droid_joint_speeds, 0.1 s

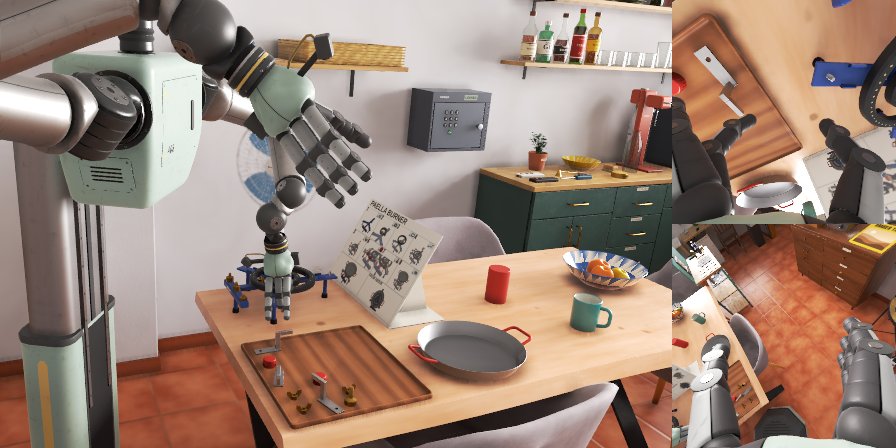R joints 52 104 -15 131 -65 4 -130, 496 -411 641, 79 9 -60, -4 -98 -19, 126, tips 0 -75 145, 23 74 147, 0 74 147, -23 74 147. L joints 61 63 -109 127 -64 -50 59, 301 320 117, 15 18 -97, 0 98 18, 74, tips 0 51 145, 23 -103 129, 0 -40 147, -23 -103 129. Torso joints 886. Base. Camera 538 -1171 789, -7 95 -29, 99 10 6

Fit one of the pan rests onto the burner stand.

[0.00, 0.00, 0.00, 0.00, 0.00, 0.00, 0.00, 0.00, 0.000, 0.000, 0.000, 0.000, 0.000, 0.000, 0.000, 0.000, 0.000, 0.000, 0.000, 0.000, -0.16, -0.55, -0.10, 0.03, -0.28, -0.56, 0.07, 0.56, 0.000, -0.025, -0.003, 0.000, 0.000, 0.000, 0.000, 0.035, 0.000, 0.000, 0.000, 0.000, 0.000, 0.000, 0.000, 0.00]
